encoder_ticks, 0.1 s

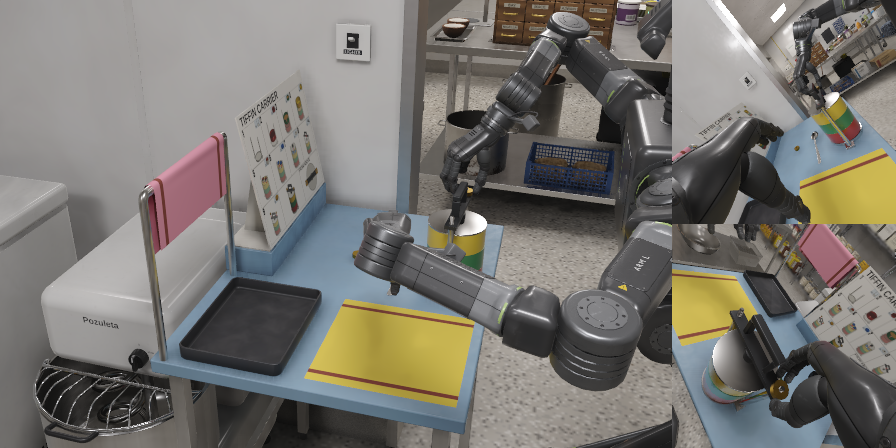R joints 125 50 -113 135 -107 56 -118, 378 -109 1015, 0 0 -100, 86 50 0, 29, tips 15 25 125, 24 69 125, 6 69 126, -10 40 66, -21 39 60. L joints 69 71 -62 95 144 -64 -71, 449 249 1029, 9 -49 -86, -15 85 -50, 96, tips 15 12 123, 21 -106 124, 4 -106 125, -13 -107 122, -28 -104 102. Torso joints 279. Base. Camera 234 1314 1642, 26 -85 -45, -96 -29 0
3466,2620,760,3584,826,2687,708,29,15,25,125,24,69,125,6,69,126,-10,40,66,-21,39,60,2836,2855,1342,3124,3684,1320,1243,96,15,12,123,21,-106,124,4,-106,125,-13,-107,122,-28,-104,102,279,0,0,2048

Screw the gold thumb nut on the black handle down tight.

3466,2620,760,3584,826,2687,709,22,15,31,125,24,64,125,6,63,126,-10,40,66,-22,39,59,2836,2855,1342,3124,3684,1320,1243,96,15,12,123,21,-106,124,4,-106,125,-13,-107,122,-28,-104,102,279,0,0,2048
